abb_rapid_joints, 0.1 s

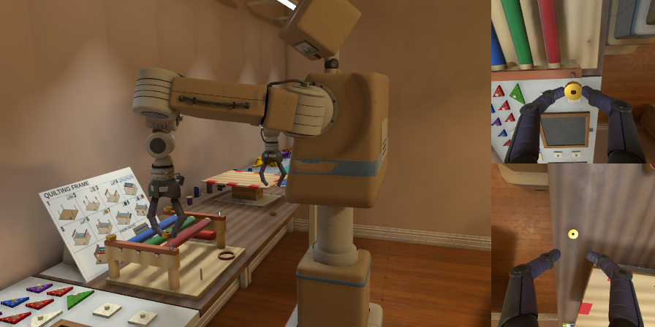R joints 103 65 -122 83 -69 8 109, 364 -518 147, 0 0 -100, 100 -1 0, 39, tips 0 -28 146, 0 28 146. L joints 102 28 -112 97 -73 8 159, 403 235 183, 0 0 -100, -100 -1 0, 22, tips 0 20 145, 0 -18 146. Torso joints 587. Base. Camera -187 1087 548, 38 -91 -18, -92 -38 -3
T_ROB_R: MoveAbsJ [102.8,64.6,-122.3,82.8,-69.4,7.9,108.6], vmax, fine, tool0;
T_ROB_R: g_MoveTo 39.5;
T_ROB_R: Set_thumb [0.0,-28.1,145.6];
T_ROB_R: Set_index [0.0,27.9,146.4];
T_ROB_L: MoveAbsJ [102.1,27.9,-111.7,97.5,-72.7,8.0,159.3], vmax, fine, tool0;
T_ROB_L: g_MoveTo 22.0;
T_ROB_L: Set_thumb [0.0,20.4,145.2];
T_ROB_L: Set_index [0.0,-18.2,145.6];
Set_torso [586.9];
Set_base [0.0,0.0,0.0];

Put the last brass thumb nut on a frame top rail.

T_ROB_R: MoveAbsJ [103.0,64.6,-122.2,83.4,-69.6,7.7,109.1], vmax, fine, tool0;
T_ROB_R: g_MoveTo 39.4;
T_ROB_R: Set_thumb [0.0,-28.2,145.6];
T_ROB_R: Set_index [0.0,28.0,146.3];
T_ROB_L: MoveAbsJ [102.1,28.3,-111.8,97.6,-72.7,7.9,159.0], vmax, fine, tool0;
T_ROB_L: g_MoveTo 7.2;
T_ROB_L: Set_thumb [0.0,0.4,136.8];
T_ROB_L: Set_index [0.0,10.6,132.4];
Set_base [0.0,-0.5,0.0];
